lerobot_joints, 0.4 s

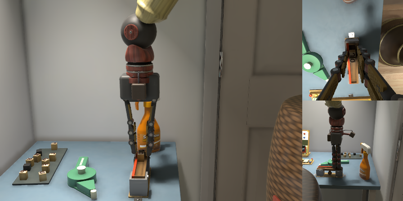R joints 34 -8 79 72 0 37 -111, 425 -263 79, -1 1 -100, -97 23 1, 23. Torso joints 127. Base. Camera 542 492 381, -18 -95 -24, -98 19 -1
{"j1.pos": 33.8, "j2.pos": -8.0, "j3.pos": 78.8, "j4.pos": 72.5, "j5.pos": 0.3, "j6.pos": 37.1, "j7.pos": -110.8, "grip.pos": 18, "t1.pos": 127.3, "forward.pos": 0.0, "left.pos": 0.0, "turn_left.pos": 0.0}

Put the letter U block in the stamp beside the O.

{"j1.pos": 32.1, "j2.pos": -6.8, "j3.pos": 75.5, "j4.pos": 70.7, "j5.pos": 0.2, "j6.pos": 41.1, "j7.pos": -111.2, "grip.pos": 23, "t1.pos": 127.4, "forward.pos": 0.0, "left.pos": 0.0, "turn_left.pos": 0.0}
